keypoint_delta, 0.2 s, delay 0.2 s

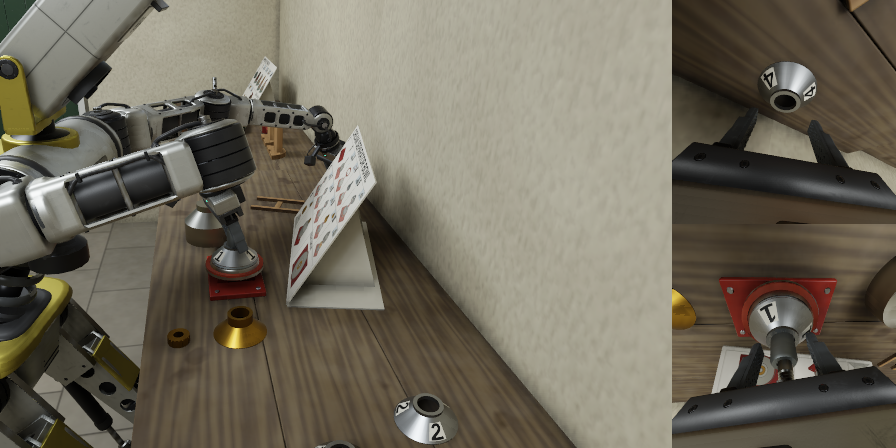R -176 471 948, 28 95 15, -48 0 87, 60. L 49 496 1424, 35 90 27, -61 0 79, 71. Base. Camera 561, 3 41 91, 100 -6 0

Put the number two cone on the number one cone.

R508454493504500487495500510 L500500500500500500500500500 B500500500
